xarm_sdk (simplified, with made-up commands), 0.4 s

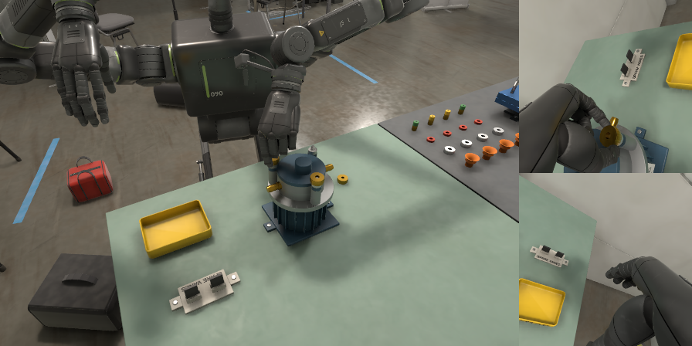R 435 -250 1129, 0 0 -100, 100 0 0, 96, tips 15 -12 123, 21 106 124, 4 106 125, -13 107 122, -28 104 102. L 480 53 979, 0 0 -100, -89 46 0, 12, tips 14 -28 124, 15 -66 125, 7 -43 67, -9 -40 59, -21 -39 54. Base. Camera 1037 -51 1417, -76 10 -65, 17 98 -5
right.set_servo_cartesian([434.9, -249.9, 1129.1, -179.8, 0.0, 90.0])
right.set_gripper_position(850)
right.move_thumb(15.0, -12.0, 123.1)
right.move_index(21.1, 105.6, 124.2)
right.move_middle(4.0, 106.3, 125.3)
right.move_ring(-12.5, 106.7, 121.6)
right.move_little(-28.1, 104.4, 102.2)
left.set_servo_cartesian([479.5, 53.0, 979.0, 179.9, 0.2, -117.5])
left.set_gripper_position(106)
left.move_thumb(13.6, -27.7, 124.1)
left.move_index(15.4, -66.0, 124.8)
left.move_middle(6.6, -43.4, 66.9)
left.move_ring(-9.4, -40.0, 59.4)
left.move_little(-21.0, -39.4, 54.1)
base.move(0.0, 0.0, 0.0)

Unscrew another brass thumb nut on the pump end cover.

right.set_servo_cartesian([435.4, -249.8, 1129.2, -179.9, 0.0, 90.0])
right.move_thumb(14.9, -12.0, 123.1)
left.set_servo_cartesian([480.8, 52.6, 979.8, 179.8, 0.2, -110.8])
left.set_gripper_position(0)
left.move_thumb(16.4, -37.7, 121.2)
left.move_index(16.2, -57.7, 122.7)
left.move_middle(6.6, -43.9, 63.9)
left.move_ring(-9.9, -41.1, 56.7)
left.move_little(-21.1, -40.8, 51.0)
